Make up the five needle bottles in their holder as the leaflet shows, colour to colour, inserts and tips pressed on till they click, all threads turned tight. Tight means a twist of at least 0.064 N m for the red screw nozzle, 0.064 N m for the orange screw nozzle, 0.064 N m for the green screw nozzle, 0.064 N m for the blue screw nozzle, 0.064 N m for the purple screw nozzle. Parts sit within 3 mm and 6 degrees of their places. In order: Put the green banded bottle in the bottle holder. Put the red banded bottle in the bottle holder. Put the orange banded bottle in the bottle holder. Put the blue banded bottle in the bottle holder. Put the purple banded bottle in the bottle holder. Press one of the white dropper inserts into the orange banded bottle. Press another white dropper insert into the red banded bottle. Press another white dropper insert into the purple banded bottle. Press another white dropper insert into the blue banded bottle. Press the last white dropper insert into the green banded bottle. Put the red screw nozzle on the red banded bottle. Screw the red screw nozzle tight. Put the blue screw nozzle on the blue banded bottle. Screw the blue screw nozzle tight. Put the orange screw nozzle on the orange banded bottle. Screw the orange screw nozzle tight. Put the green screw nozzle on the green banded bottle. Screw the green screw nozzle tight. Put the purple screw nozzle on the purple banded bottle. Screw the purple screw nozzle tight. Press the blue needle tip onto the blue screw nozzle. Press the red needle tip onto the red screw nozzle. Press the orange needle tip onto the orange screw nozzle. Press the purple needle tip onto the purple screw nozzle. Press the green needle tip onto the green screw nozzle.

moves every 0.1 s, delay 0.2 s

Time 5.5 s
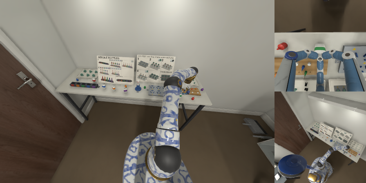C547 R606661401500600500420500559012t500485633i512507633m488507633e549585346

Rt500507494i489494490m511494490
Rt500510494i487493489m513493489
Rm512493491
Ri488493491
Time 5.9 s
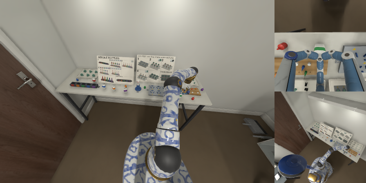C547 R606661401500600500420500559009t500486631i510506632m490506632e549585346

Rt500508495
hold
R500499499
R501495498
R502488495e497495499
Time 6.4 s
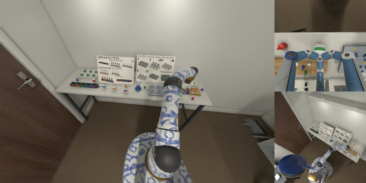C547 R606661401500600500420500559009t500486632i510506632m490506632e549585346

R507481487
R511476480
R514474474500499500500
R514475473
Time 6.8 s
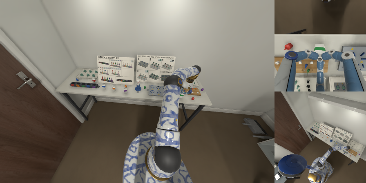C547 R608655397500600500420500559009t500486632i510506632m490506632e548582345

R511480478
R508486484
R504492492
hold
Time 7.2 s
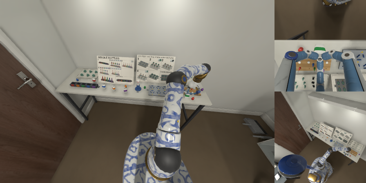C547 R614645386500600501419499559009t500486632i510506632m490506632e548573340

hold
hold
Ri489492491
B502502500
B507507500
